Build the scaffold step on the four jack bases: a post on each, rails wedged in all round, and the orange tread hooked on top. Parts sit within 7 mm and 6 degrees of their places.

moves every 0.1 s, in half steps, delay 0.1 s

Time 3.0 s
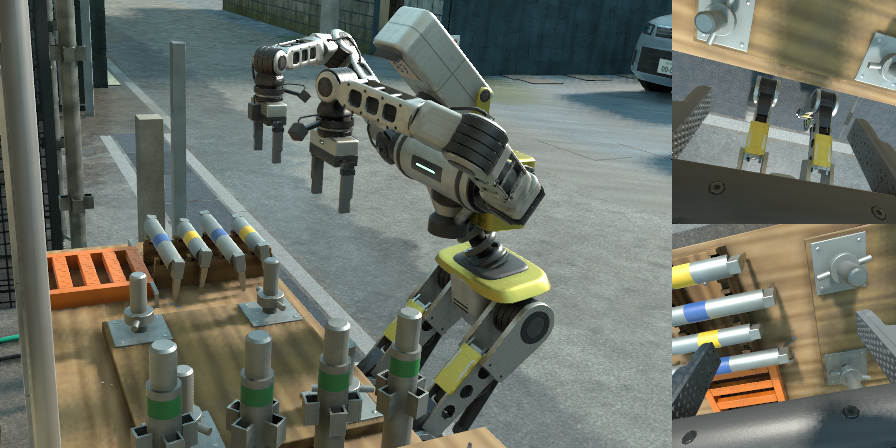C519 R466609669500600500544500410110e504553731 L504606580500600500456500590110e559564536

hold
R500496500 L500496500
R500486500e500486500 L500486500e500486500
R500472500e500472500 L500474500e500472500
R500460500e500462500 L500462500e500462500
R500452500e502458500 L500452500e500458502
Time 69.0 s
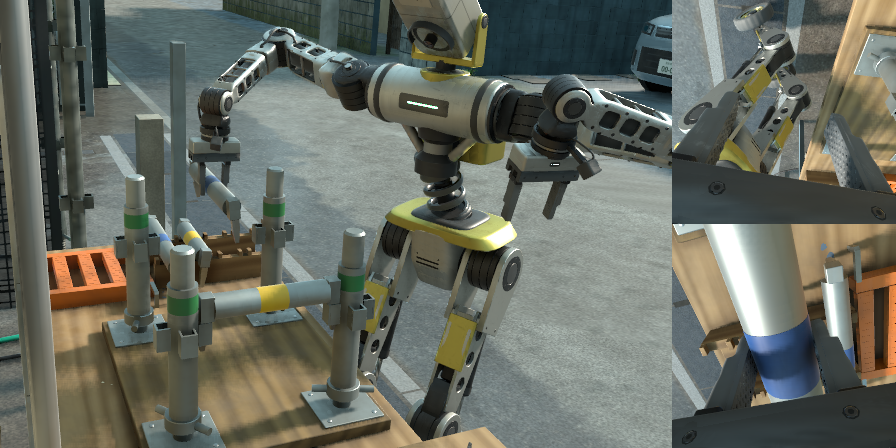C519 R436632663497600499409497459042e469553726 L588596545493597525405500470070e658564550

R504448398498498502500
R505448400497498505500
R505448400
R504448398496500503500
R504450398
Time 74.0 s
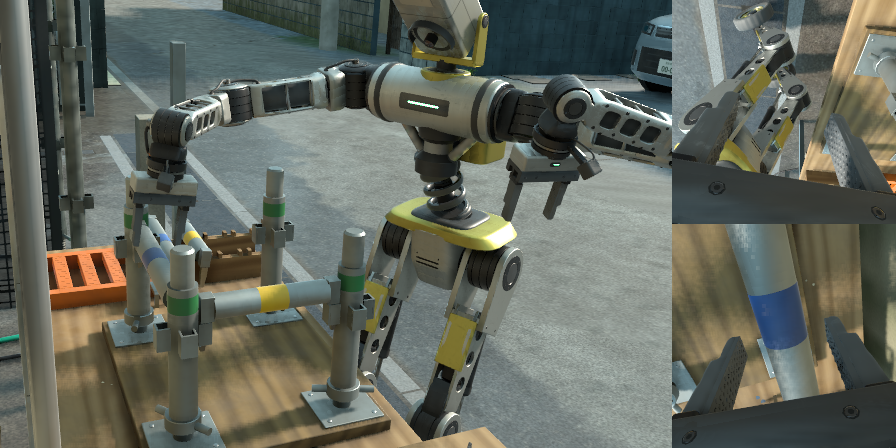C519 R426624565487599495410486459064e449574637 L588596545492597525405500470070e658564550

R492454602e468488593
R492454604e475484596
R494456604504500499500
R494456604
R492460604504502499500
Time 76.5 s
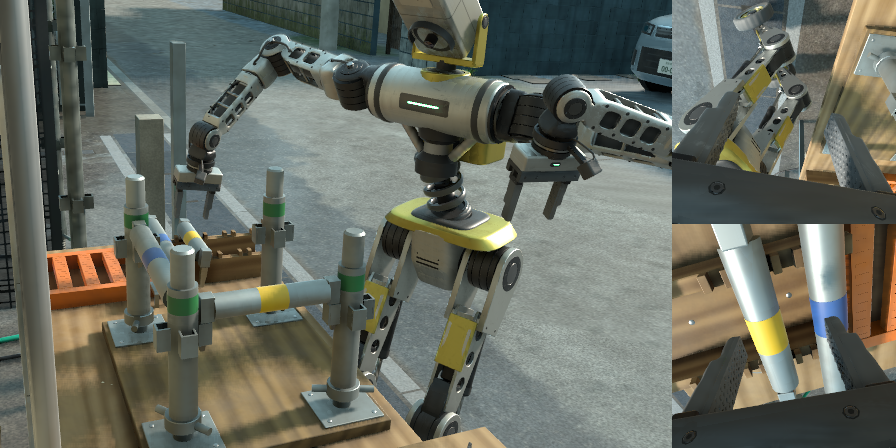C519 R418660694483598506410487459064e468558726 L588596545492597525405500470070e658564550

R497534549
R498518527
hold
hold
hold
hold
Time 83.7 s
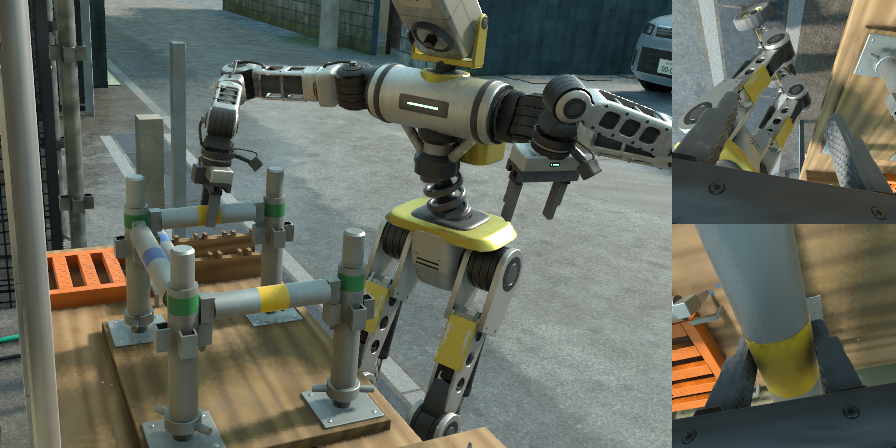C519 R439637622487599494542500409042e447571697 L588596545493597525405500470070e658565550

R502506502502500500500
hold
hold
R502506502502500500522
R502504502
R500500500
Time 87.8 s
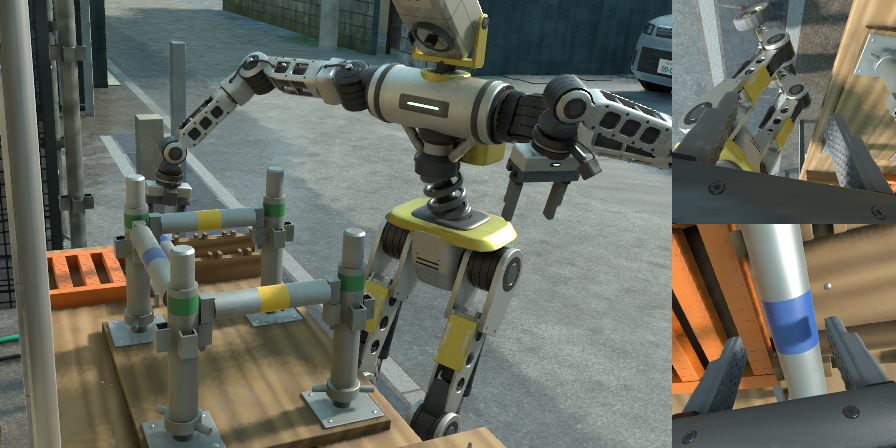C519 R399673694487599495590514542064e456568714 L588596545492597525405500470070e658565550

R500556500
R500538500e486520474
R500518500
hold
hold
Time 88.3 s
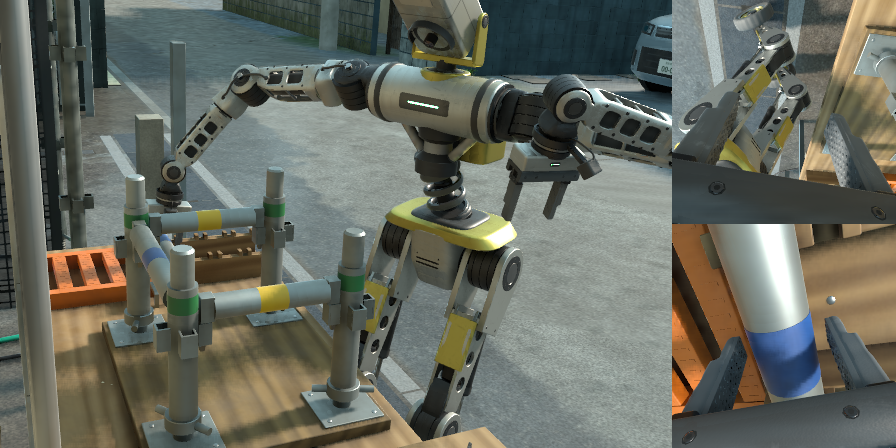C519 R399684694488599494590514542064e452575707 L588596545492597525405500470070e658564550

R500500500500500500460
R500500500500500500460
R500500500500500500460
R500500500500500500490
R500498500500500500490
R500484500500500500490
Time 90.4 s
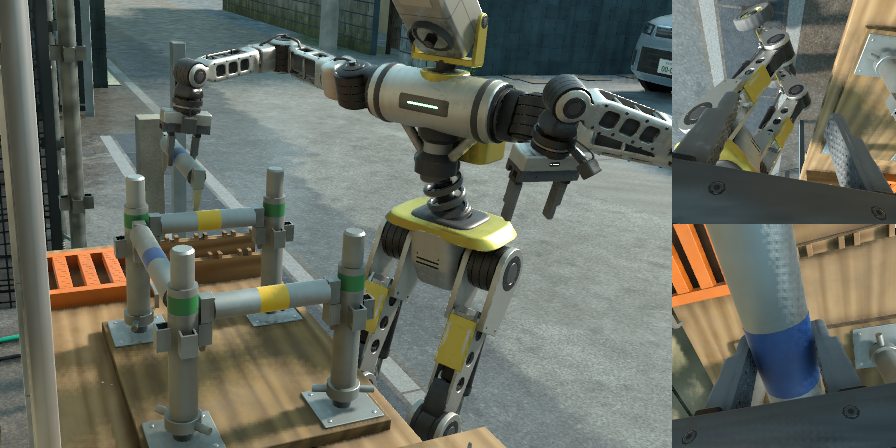C519 R416617672490599496591511541042e470557728 L588596545493597525405500470070e658564550

R560440421
R565458414499498496500
R569468412499498496500
R568470410499498496500
R569472412499498496500
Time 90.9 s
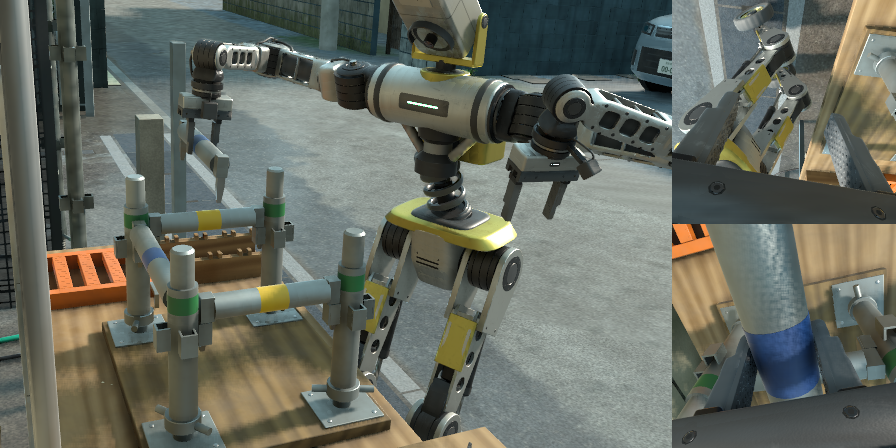C519 R432605651492600497591508541042e463560721 L588596545493597525405500470070e658564550

R569472412499498496500
R569470412499498496500
R569470412499498496500e446514400
R569472414501498496500e453504395
R569470414e462496386
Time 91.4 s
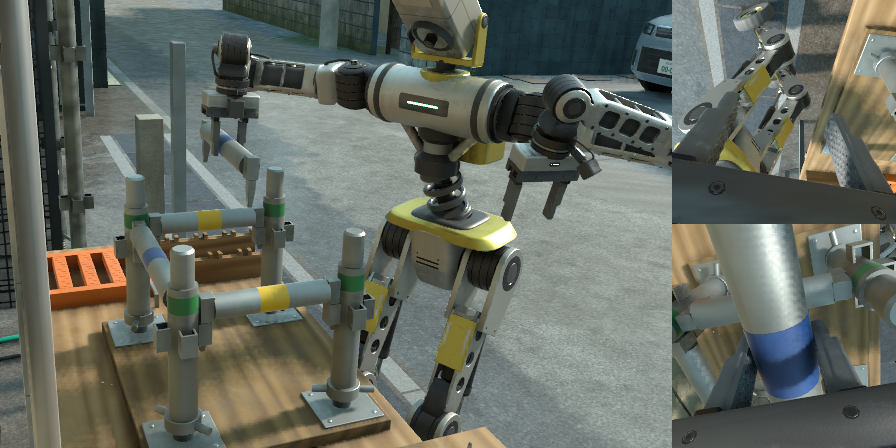C519 R450599627495600498591505541042e448566700 L588596545493597525405500470070e658564550

R569470414499500496500e473484389 Le500500500
R569470414499500496500e484464397
R567472414499498496500e494446400
R567470414499498496500e505436402
R567470414e512450399
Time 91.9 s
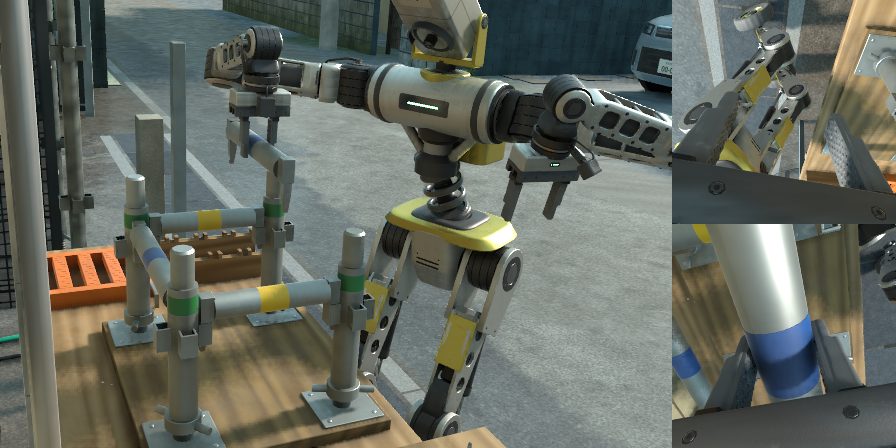C519 R469592604498600500591502542042e441559670 L588596545493597525405500470070e658564550

R564472419500500498500e519464403
R554476434499500496500e522466424
R538480452e520468451
R519488475e511478478
R505494493500500500500e503490495
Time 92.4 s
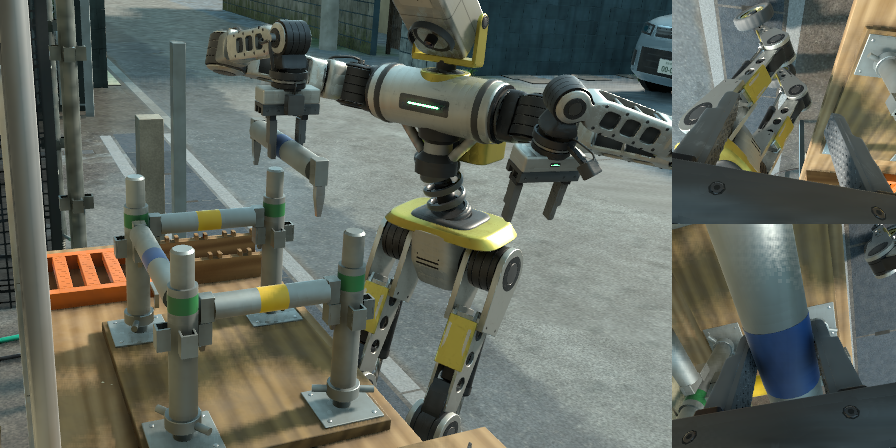C519 R482587587500600500591500542042e446549648 L588596545493597525405500470070e658564550

Re500496502
hold
R500498500
R507516505
R518540512
R528564516
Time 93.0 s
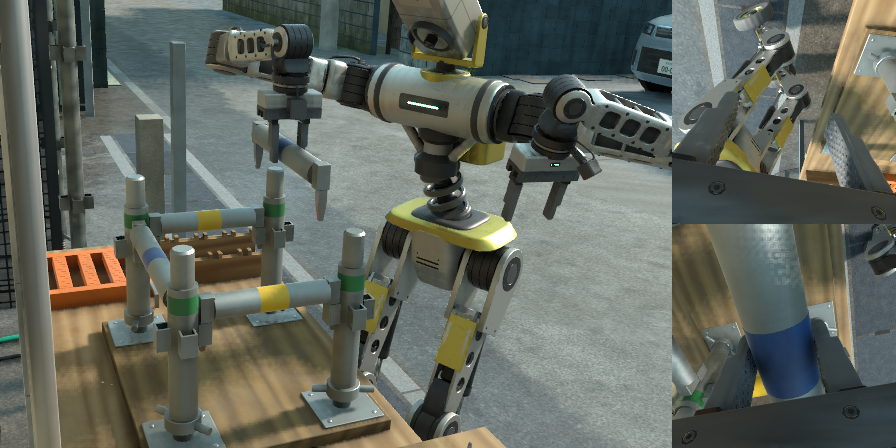C519 R483590587500600500591500541042e446548647 L588596545492597525405500470070e658564550

R535578517
R537586519
R537584517e500534488
R530570514e502526488
R521554509e503522490
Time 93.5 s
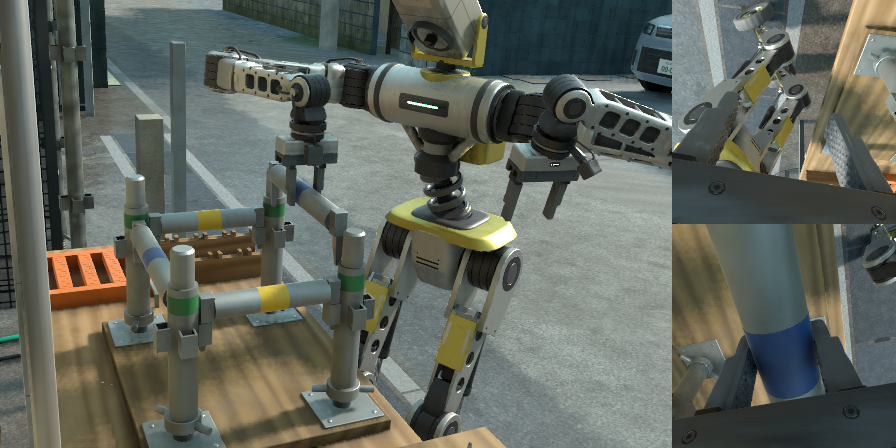C519 R492613592500600500591500541042e445558646 L588596545492597525405500470070e658564550

R511546507e501526494
R505546503e501526496
R500544502e502520498
R500546502e502518498
R498544500e504526497
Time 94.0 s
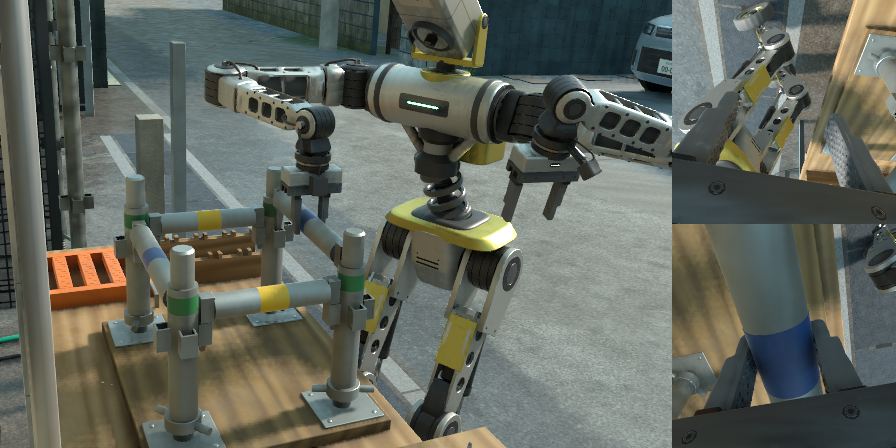C519 R495627592500600500591500542042e445565645 L588596545493597525405500470070e658564550

R498544502e504524497
R498542502
R500536502
R500518500500498500500
R500506502
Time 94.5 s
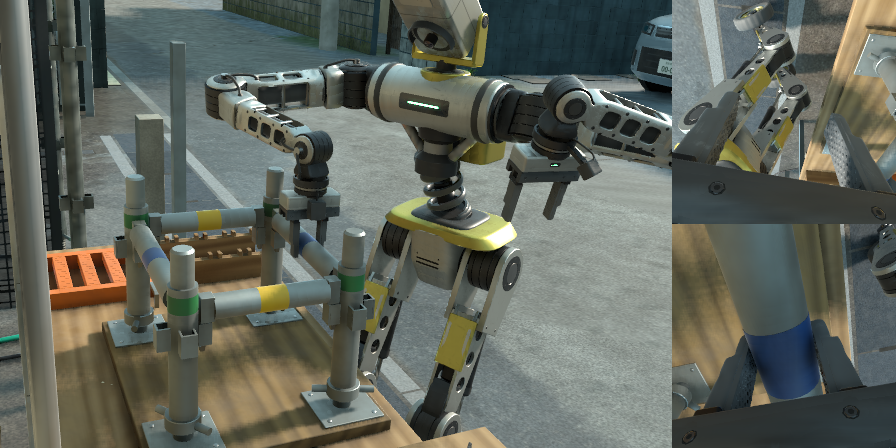C519 R495638592500600499591500542043e445571645 L588596545492597525405500470070e658564550

hold
hold
R500506502502500502522
R500504502
R500500500
R500492500
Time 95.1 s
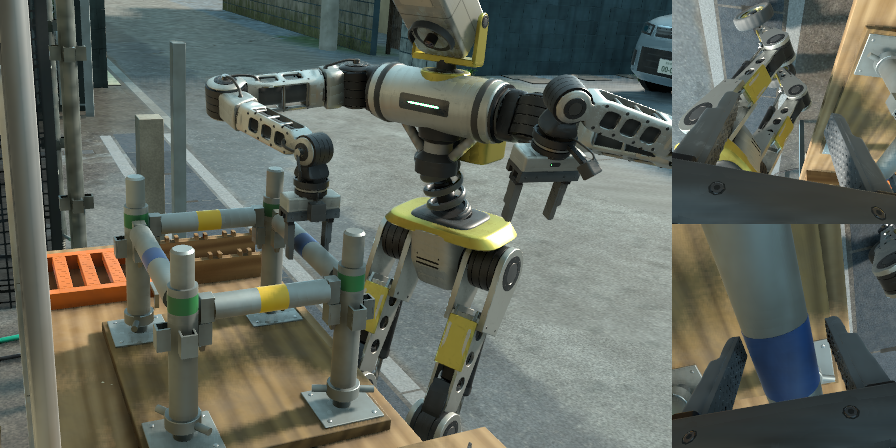C519 R495639593499600500591501541064e446572644 L588596545492597525405500470070e658564550

R500482500
R500468500
R500440500
R500412500
R500398500
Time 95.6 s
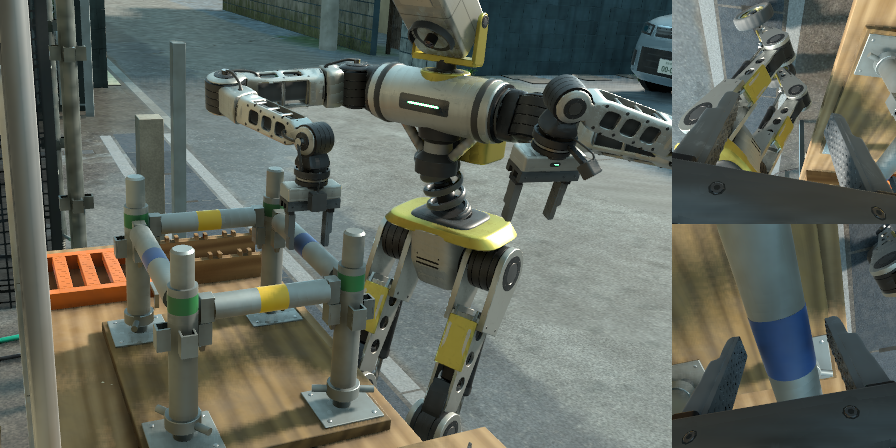C519 R495631592499600500591501542064e445568644 L588596545492597525405500470070e658564550

R500394500e501440504
R500394500
R500398500
R502418500
R502442500
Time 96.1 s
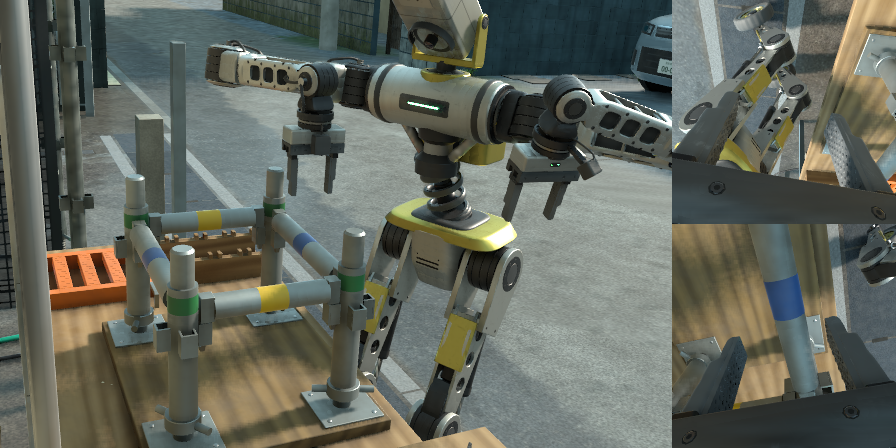C519 R495603593499600500591501542064e446554645 L588596545492597525405500470070e658565550

R500470500
hold
hold
hold
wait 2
B499500505
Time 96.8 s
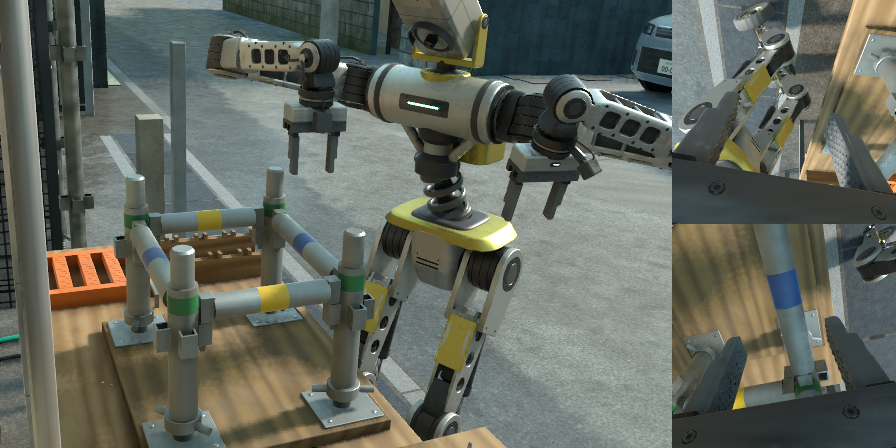C519 R495595593499600500591501542064e447550645 L588596545492597525405500470070e658565550

B498500514
B497500525
B495500535
L502500500 B493500544
R502500500 B492500552
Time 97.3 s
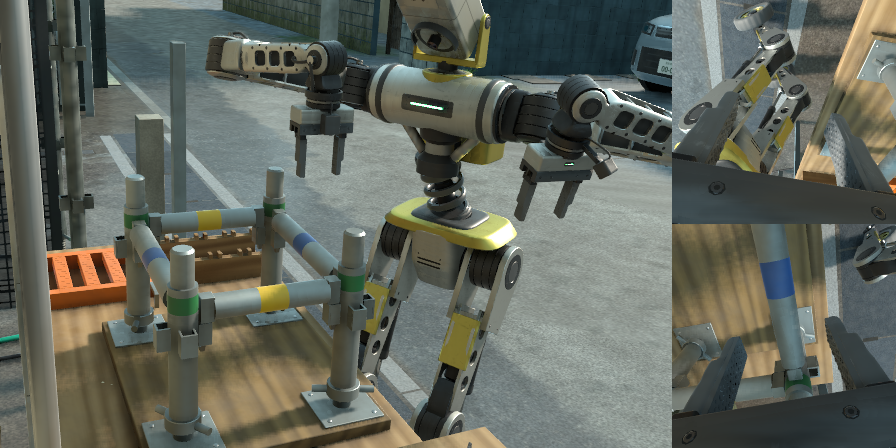C519 R499596589499600500588501548064e447550638 L595596548491597524407500464070e665565557

B491499560
R502500500500498500500 B490499567
R500500500 B490499572
B489499576
B488499579
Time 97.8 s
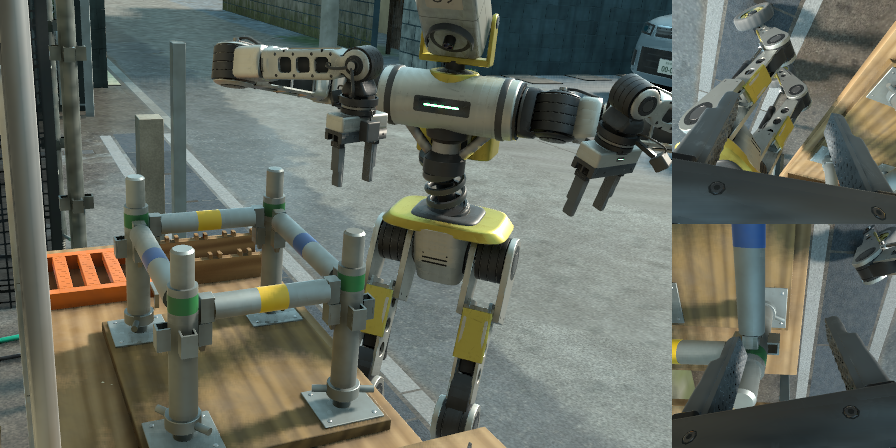C519 R516596579499600500574501567064e455550615 L619596561485597522418500443070e685565587

L500500502 B488499581
B489499581
B489499580
B489500577
B489500573
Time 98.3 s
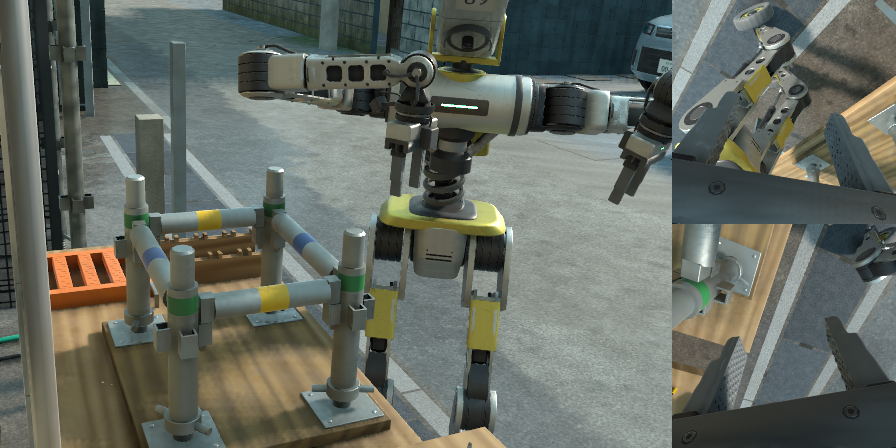C519 R541596572499600500551501586064e471550588 L644596586480597516438500421070e699565630

B490499569
B491499563
B492499556
B493500547
B494500538
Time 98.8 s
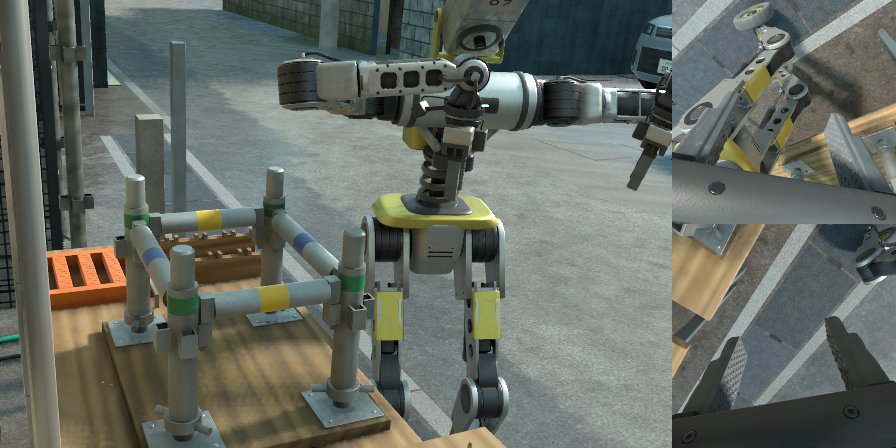C519 R562596572499600500528501596064e491550571 L658596612476597511460500409070e701565668

L500500498 B496500529
R498500500 B497500519
B498500509
R498500500500502500500 L498500498 B495500502
B487500499
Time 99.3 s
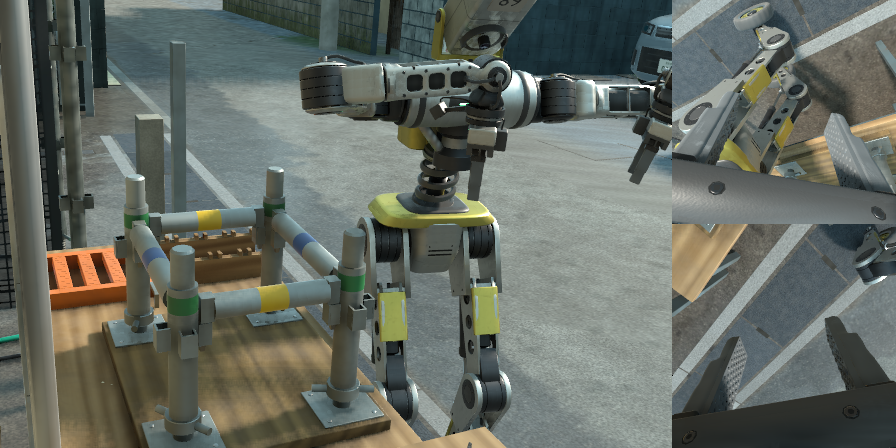C519 R570596574499600500518501598064e499550566 L662596622475597508469500405070e700565682

B475500499
B464500500
B454500500
B446500500
B439500500
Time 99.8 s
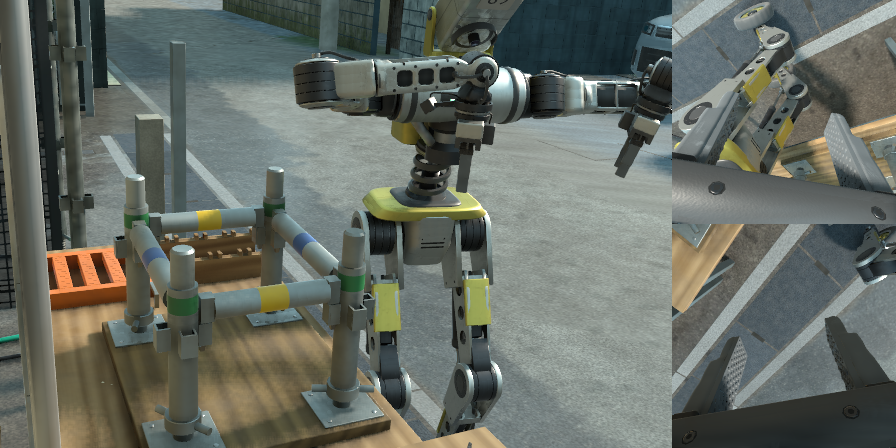C519 R566596588499600500519501598064e495550580 L658596636475597509468500405070e696564696

B435500500
B433500500
B434500500
B436500500
B439500500
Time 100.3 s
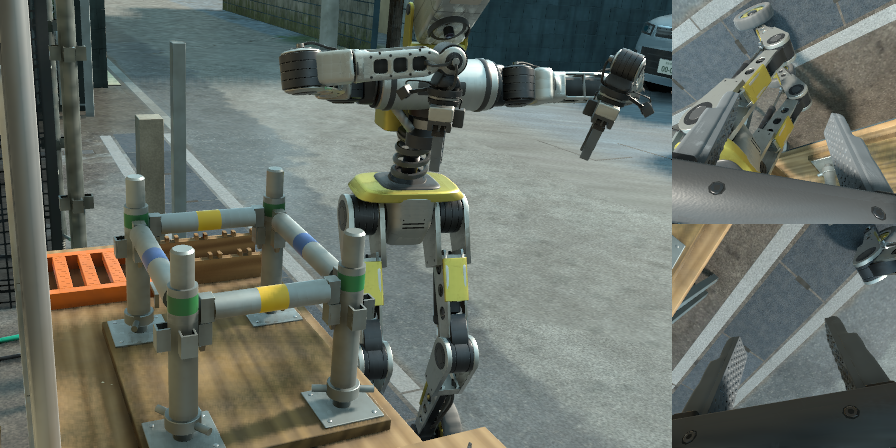C519 R557596622499600499519501598064e486550614 L650596670475597508468500405070e687564730

B445500500
B453500500
L502500498 B462500500
B473500500
B484500500
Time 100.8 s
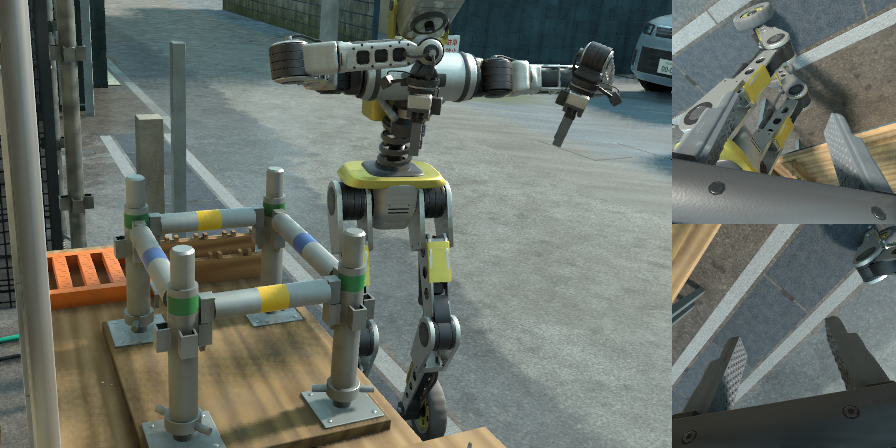C519 R550596649499600499519501598064e479550641 L643596697475597508468500405070e680565757

B495500498
B505500491
B513500478
B520499464
B527499451
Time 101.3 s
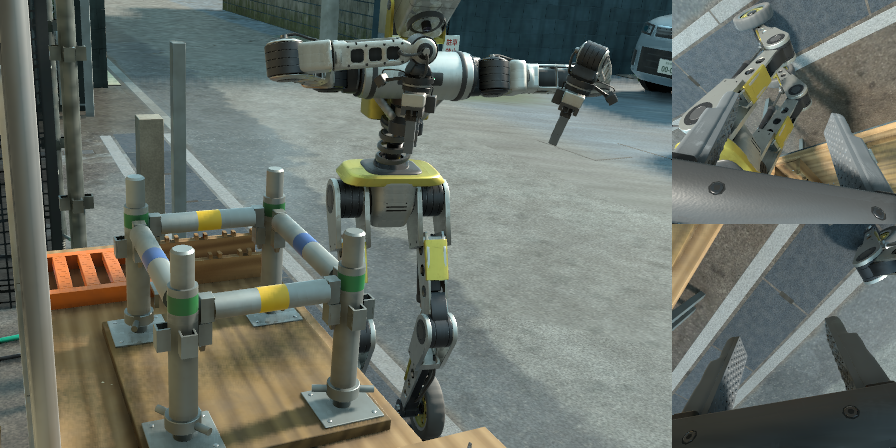C519 R547596651499600499522501597064e476550645 L641596696476597509466500406070e680565755

R498500498 L497500496 B533498441
B537498433
B539497428
B540497426
R498500500 B540497426
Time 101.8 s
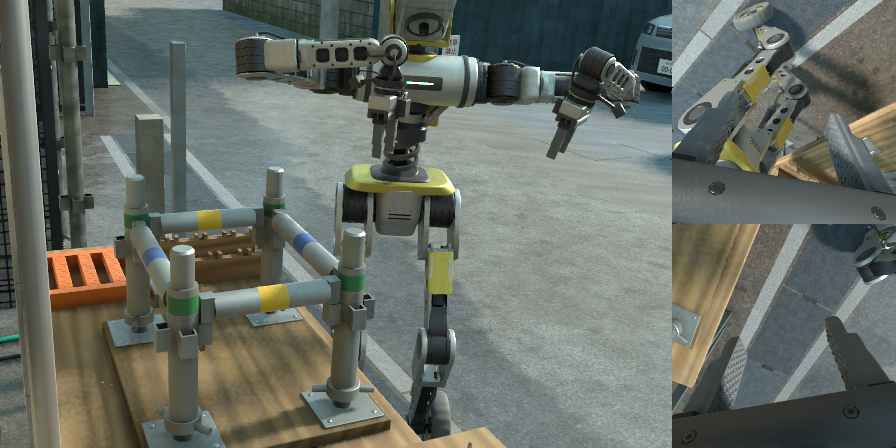C519 R529596636499600500544501590064e459550646 L631596659478597514446500416070e683564707

B539498429
L500500500 B536498435
B531498443
B525499454
B519499466
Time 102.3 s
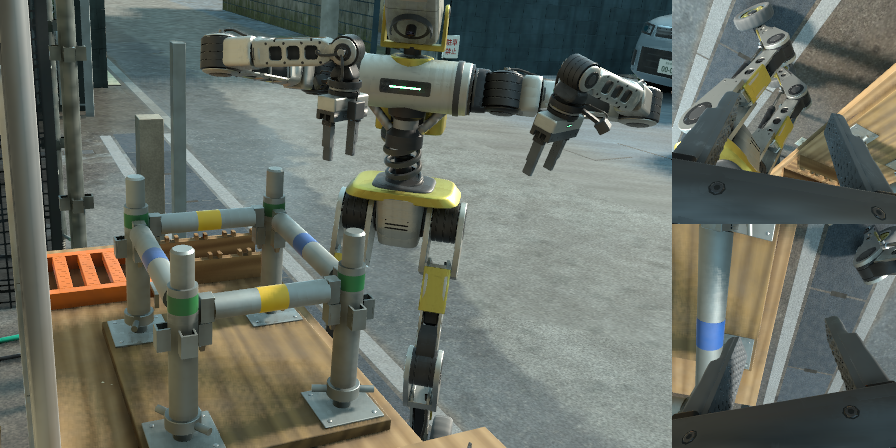C519 R506596625499600500565501576064e440550652 L610596621483597520426501433070e672564655

B511500480
R502500500 L502500502
hold
L503500504
hold
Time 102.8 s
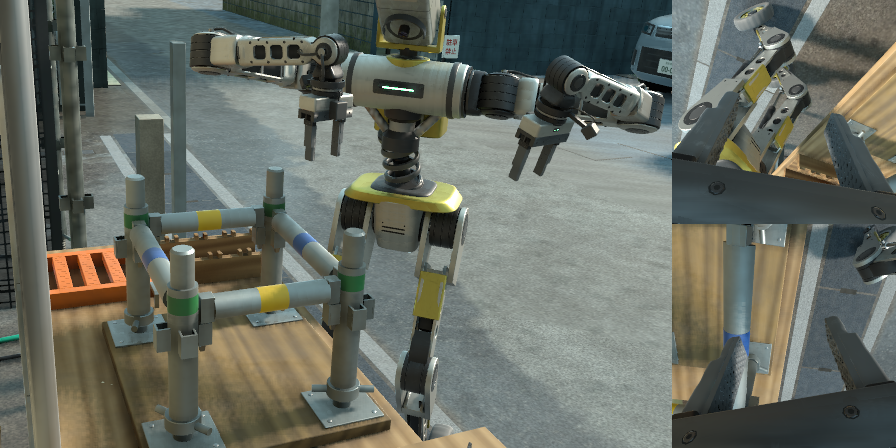C519 R500596623499600500570501572064e436550654 L604596612484597521422500438070e668564642

hold
R502500500
hold
hold
hold
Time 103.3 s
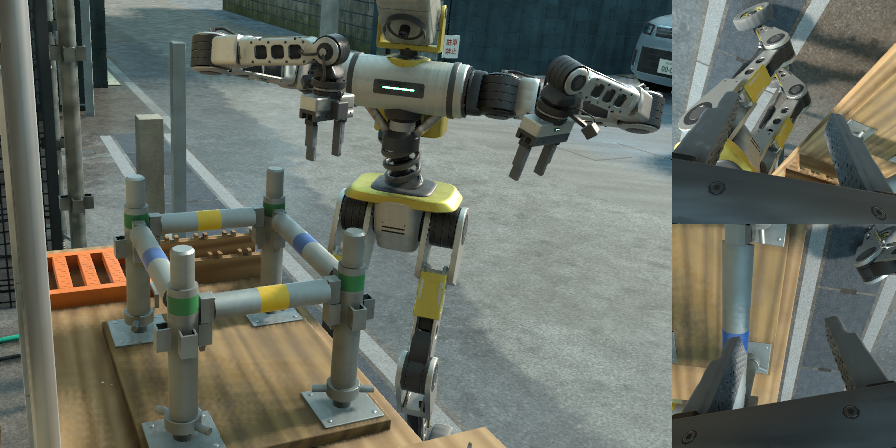C519 R500596623499600500570501572064e436550654 L604596612484597521422500438070e668564642

R477504509500502500488
R450508519502504502500
R421510529502506502500
R404512535502506502500
R394514539502508502500
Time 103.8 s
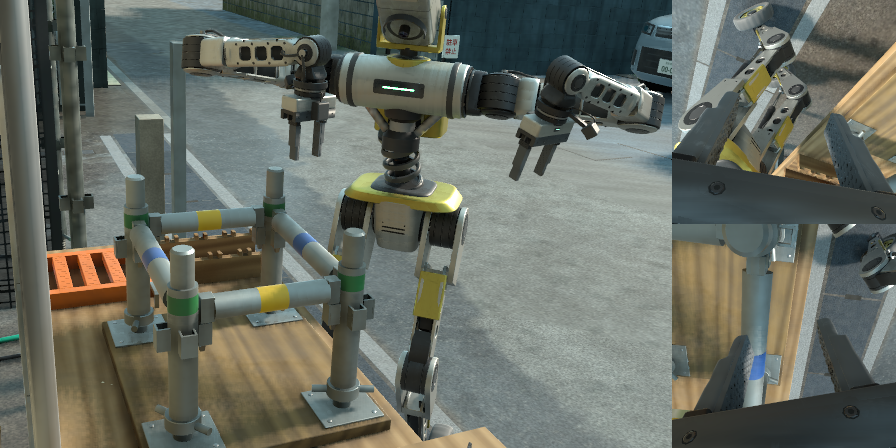C519 R488597627498600501572500569052e430552662 L604596612484597521422500438070e668564642

R392516539502508502500
R394518539504508501500
R396522538505508503500
R398528538503508504500
R398532538503508504500
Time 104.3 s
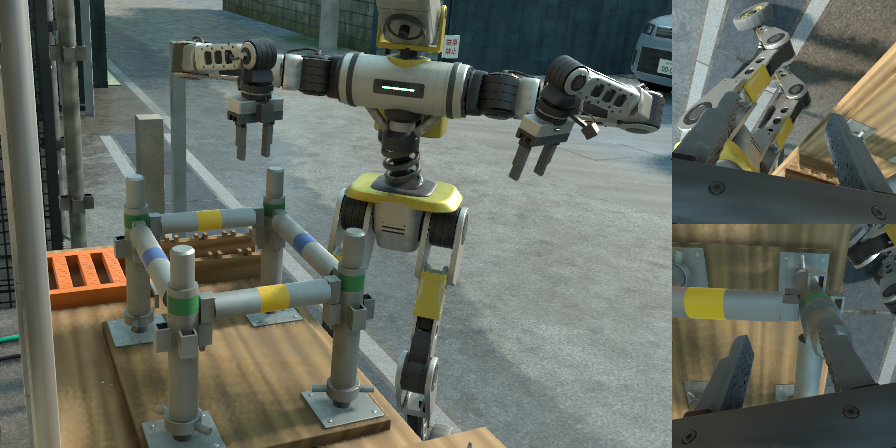C519 R459602638497600504577500564052e418559690 L604596612484597521422500438070e668565642

R398534536502508502500
R398534536502506502500
R398534536503506504500
R398534536503508504500
R400536536502508502500
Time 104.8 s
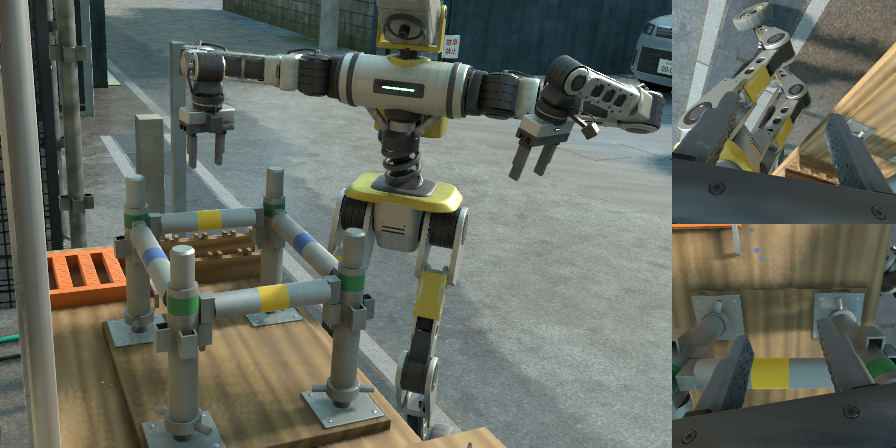C519 R432612648496600506581500559052e418564713 L604596612484597521422500438070e668564642

R400536538502508502500
R398534538503508504500
R398534536503508504500
R400536536502506502500
R400536536502506502500
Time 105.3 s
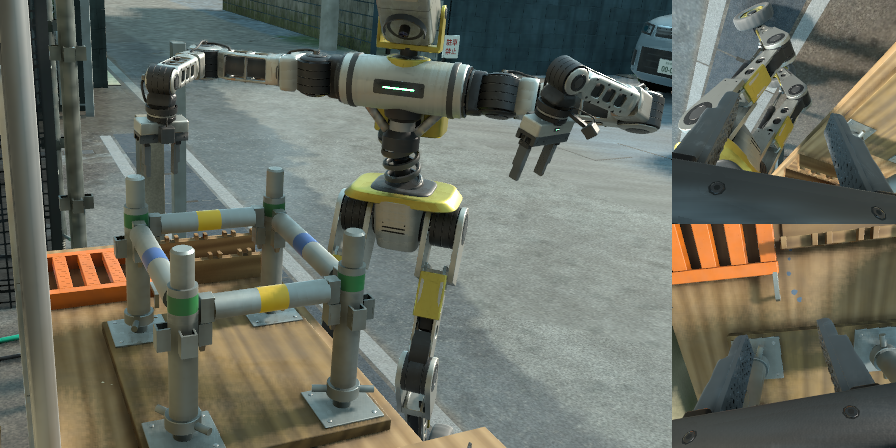C519 R404621658495599509585499552052e421565724 L604596612484597521422500438070e668564642

R400534536503508504500
R400534536503508504500
R400534536503508504500
R398536534503508504500
R400536534502506502500
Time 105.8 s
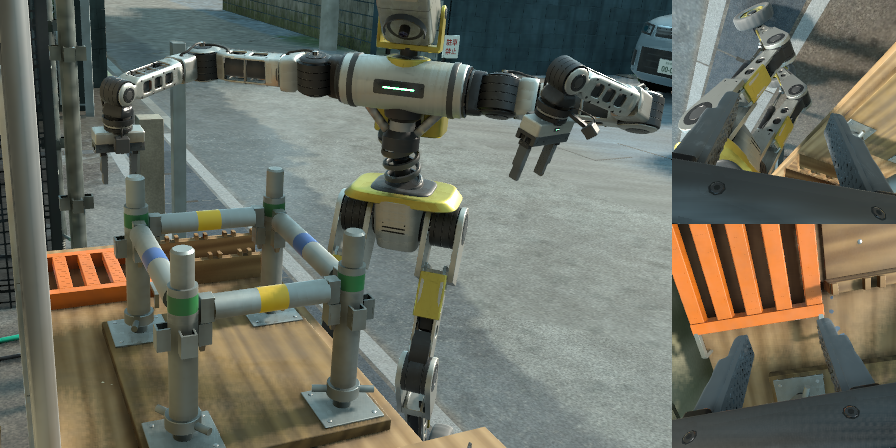C519 R377631669494599512589499546052e420565722 L604596612484597520422500438070e668564642

R403534531502506502500
R423526525503506504500e491506447 Le500502500
R444518518
R469506506498502502500
hold
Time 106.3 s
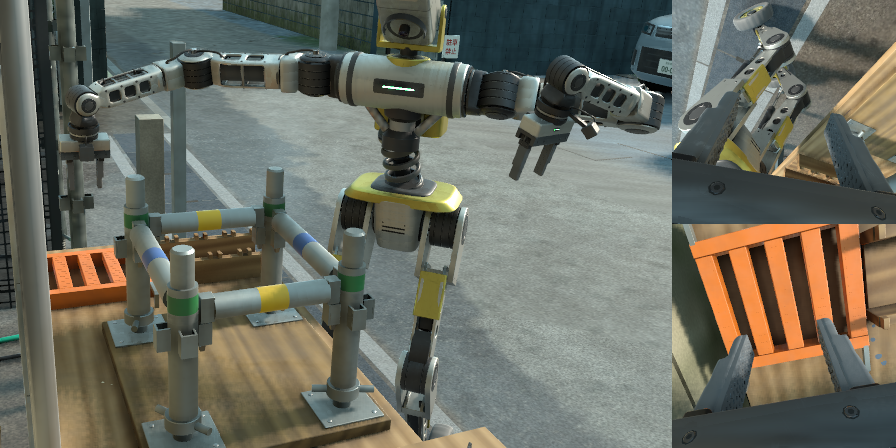C519 R357638676494599514591500542052e418567710 L604596612484597520422500438070e668565642

hold
R502500498
hold
hold
R500504500 L500502500
R500510500e500510498 L500510500e500508500
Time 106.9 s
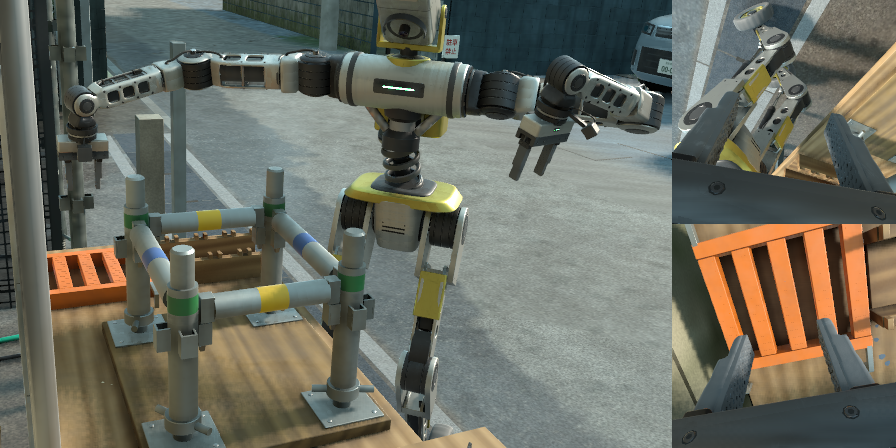C519 R356638676493599514591500542052e418568709 L604596612484597521422500438070e668565642

R500522500e500522500 L500522500e500522500
R500534500e500532500 L500534500e500532502
R500542498e500536498 L500542500e501534504
R500542498e499536496 L500542500e501534504
R500536500e500534500 L500536500e500534500
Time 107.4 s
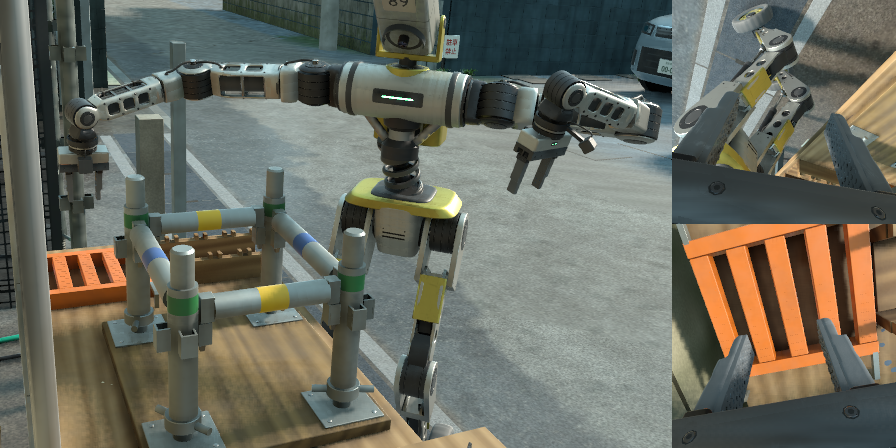C519 R356646676494599514591500542052e418574708 L604604612484597521422500438070e668570642

R500534500e500534500 L500534500e500536500
R500534502e500534500 L500534500e500536500
R500534500e500534500 L500534500e500534500
R500532500e500532500 L500532500e500532500
R500532500e500532500 L500532500e500532500
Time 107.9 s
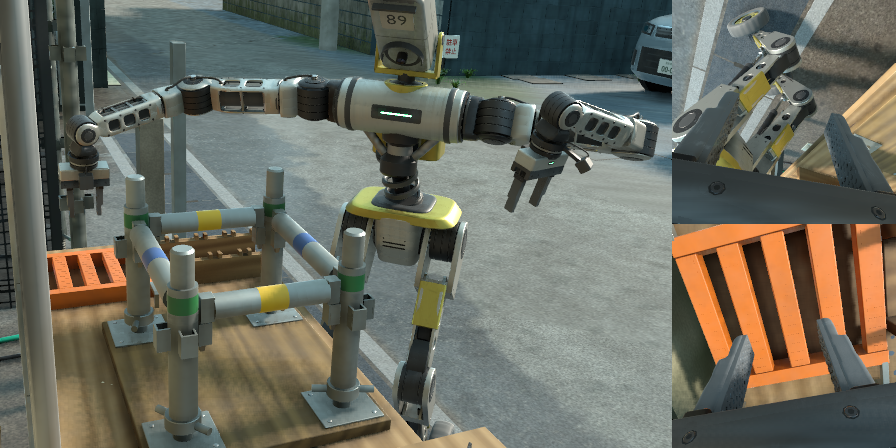C519 R356656676494599514591500542052e418583708 L604613612484597521422500438070e668580642

R500532500e500532500 L500532500e500532500
R500530500e500532500 L500530500e500532500
R500532500e500532500 L500532500e500530500
R500532500e500530500 L500532500e500530500
R500530500e500530500 L500530500e500530500
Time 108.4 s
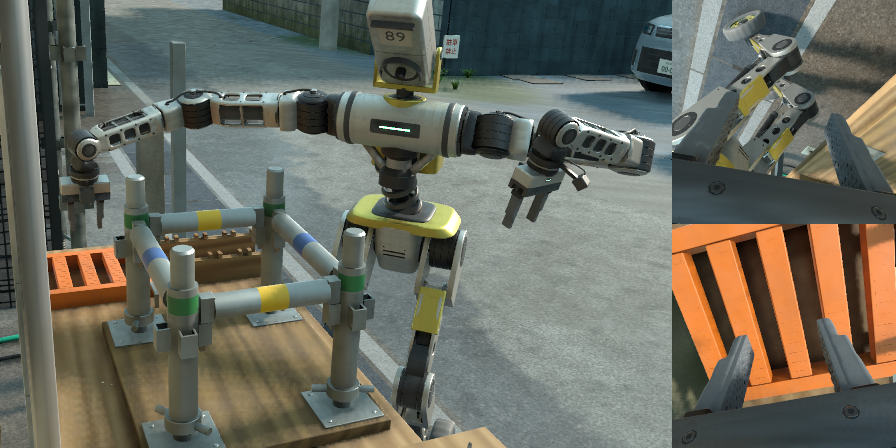C519 R356665676494599514591500542052e418592708 L604622612484597521422500438070e668588642

R500526500e500530500 L500528500e500530498
R500528502e500530502 L500526500e500530498
R500530500e500530500 L500530500e500530498
R500532500e498532500 L500532500e502530500
R500532498e500532500 L500532500e500530500
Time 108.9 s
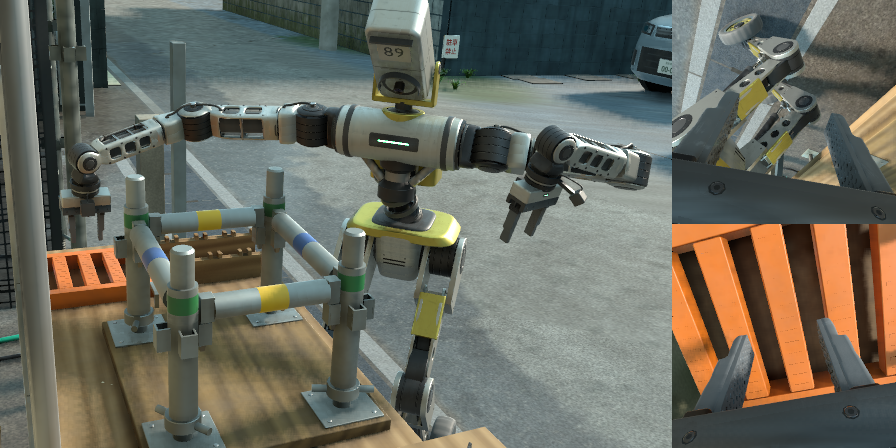C519 R356672676494599514591500542052e418600708 L604630612484597521422500438070e668597642

R500532500e500532500 L500532500e500532500
R500532500e500532500 L500532500e500532500
R500530500e500532500 L500530500e500532500
R500530500e500532500 L500530500e500532500
R500530500e500530500 L500530500e500532498
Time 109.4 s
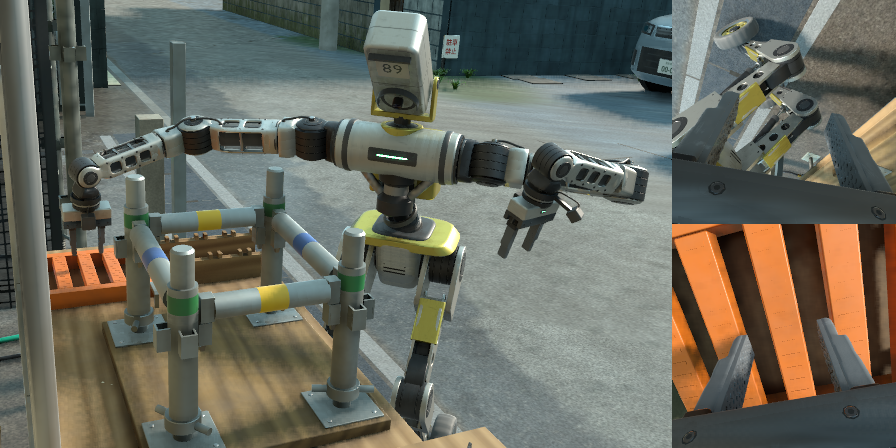C519 R356681676494599514591500542052e418609708 L604639612484597520422500438070e668605643

R500526500e500530502 L500526500e500530498
R500516500e501524504 L500516500e499526496
hold
R500500500
hold
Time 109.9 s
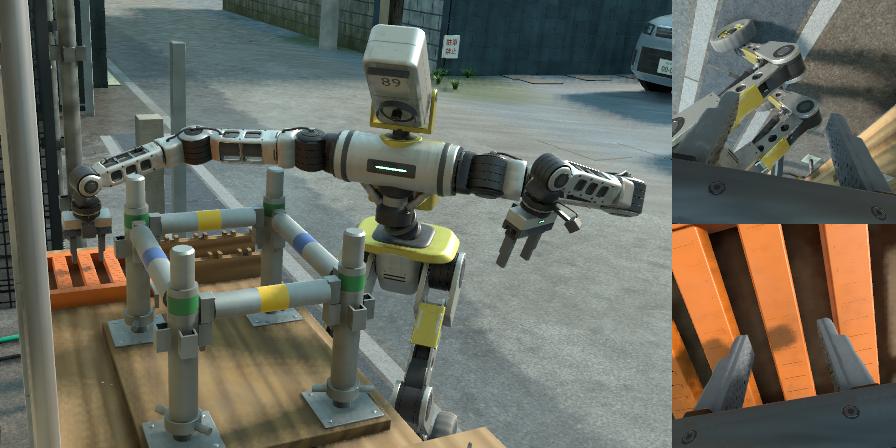C519 R356685676493599514591500542052e418615709 L604643612484597521422500438070e668612642

hold
hold
R500520500
R500538498502500500500
R500552498
R500554498
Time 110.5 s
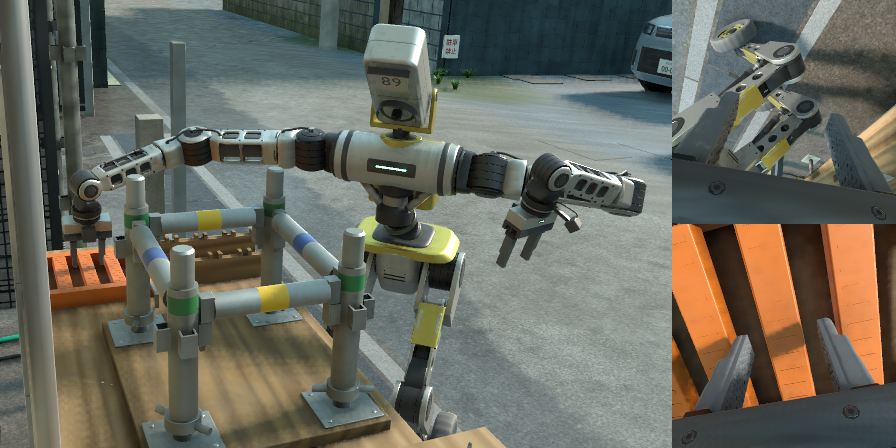C519 R356689676494599514591500542052e418616707 L604643612484597521422500438070e668612642

R500546500
R500532500
R500516500
hold
R500500500
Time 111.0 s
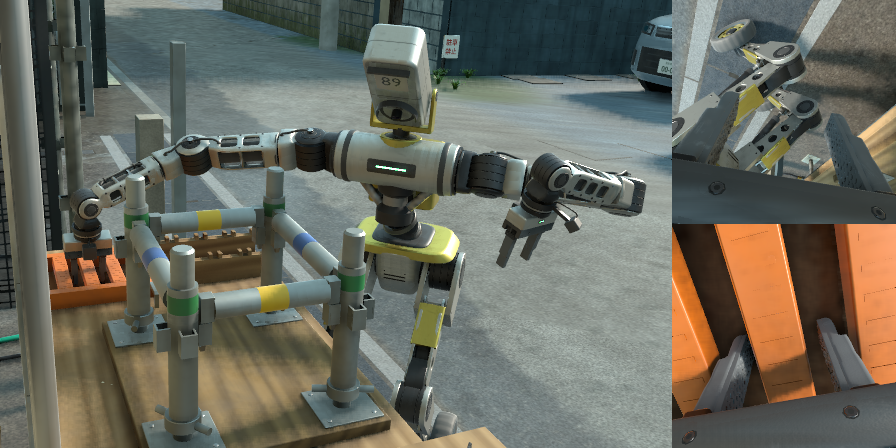C519 R356700676494599515591500542052e418620703 L604643612484597521422500438070e668612642

R500500500500500502460
R500500500500500502460
R500500500500500500465
hold
R500496500
R500484500
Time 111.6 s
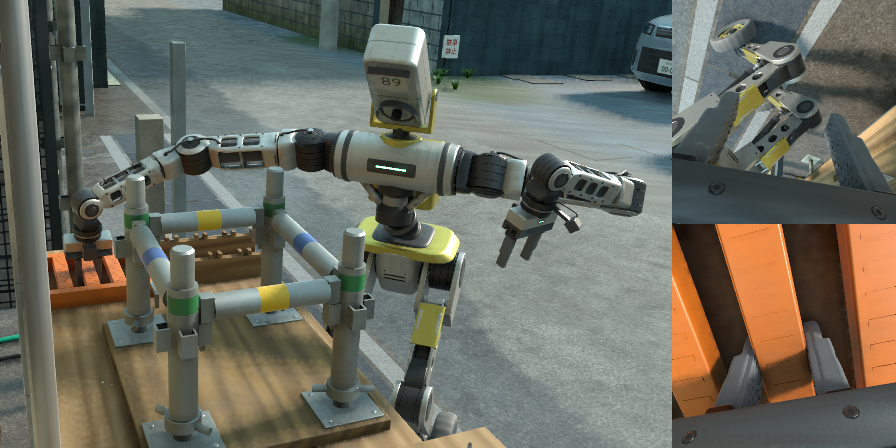C519 R356700676493599515591500542032e418620703 L604643612484597521422500438070e668612642

R500464500 L500500500
R500428500
R502400498
R509380491
R520378481
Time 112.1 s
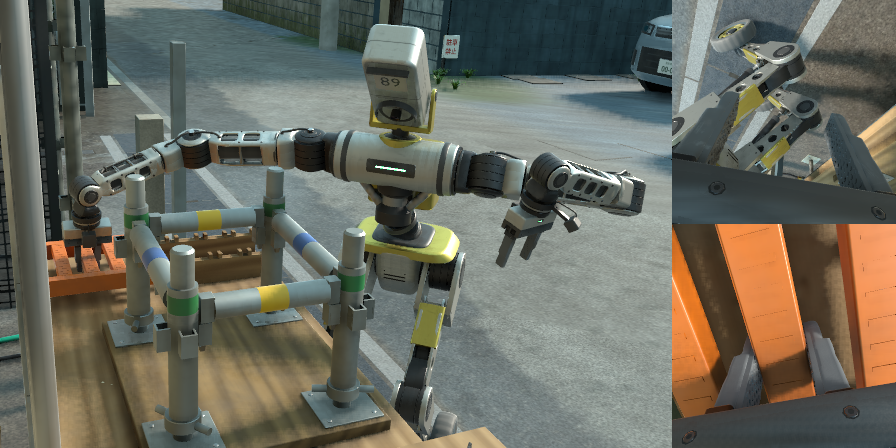C519 R356688676493599515591500542032e418616708 L603643612484597521422500438070e668612642

R530384470
R538392465
R541394460
R543394460
R543394458
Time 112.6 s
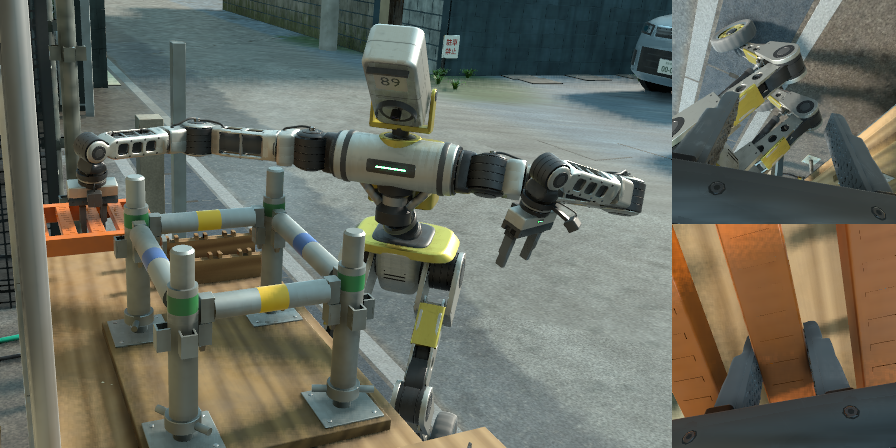C519 R364660669493599515591500541032e418611712 L603643612484597521422501438070e668612642

R541398458498496500500
R536414465498492500500e501474476
R528430472500492500500
R525436476500492500500
R525436474498490500500e504464483
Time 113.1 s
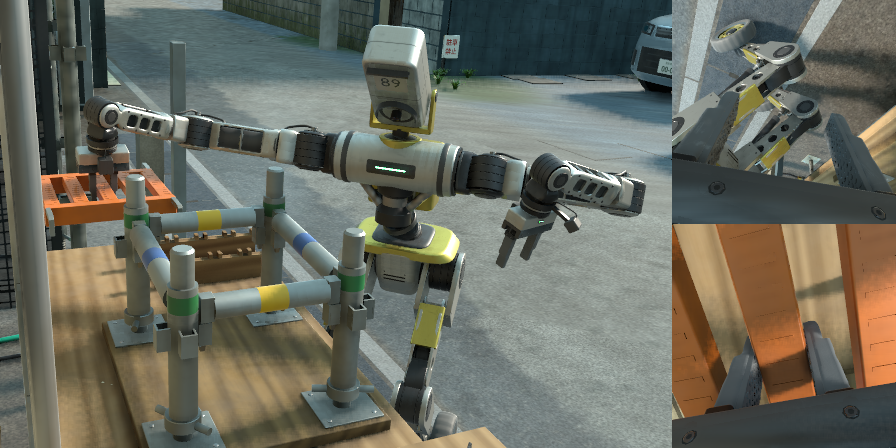C519 R373638660493599515589500545032e418606707 L603643612484597521422501438070e668612642

R527430474498488500500e506444485
R528422472498486500500e510440485
R534414469498484500500e513434480
R538404465500482500500e523422475
R543396460500480502500e530414470
